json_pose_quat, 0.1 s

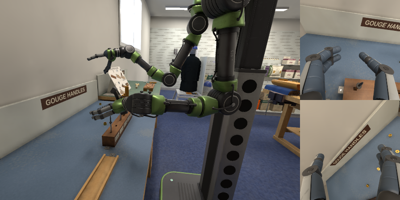R 730 -170 1130, 78 6 -62, -40 -71 -57, 126, tips 0 -75 146, 12 74 146, -12 74 146. L 555 234 950, 94 0 -34, 1 -100 3, 44, tips 0 31 145, 12 -30 146, -12 -30 146. Base. Camera 272 802 1185, 8 -96 -28, -99 -10 4
{"right": {"position": [0.730, -0.170, 1.130], "rotation": [0.187, -0.839, 0.328, -0.392], "gripper": 0.126, "thumb": [0.000, -0.075, 0.146], "index": [0.012, 0.074, 0.146], "middle": [-0.012, 0.074, 0.146]}, "left": {"position": [0.555, 0.234, 0.950], "rotation": [0.007, 0.820, 0.011, 0.573], "gripper": 0.044, "thumb": [0.000, 0.031, 0.145], "index": [0.012, -0.030, 0.146], "middle": [-0.012, -0.030, 0.146]}, "base": [0.000, 0.000, 0.000]}

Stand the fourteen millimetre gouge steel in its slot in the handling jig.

{"right": {"index": [0.012, 0.074, 0.147]}, "left": {"position": [0.560, 0.303, 0.924], "rotation": [0.005, 0.881, 0.012, 0.472], "index": [0.012, -0.031, 0.146]}}
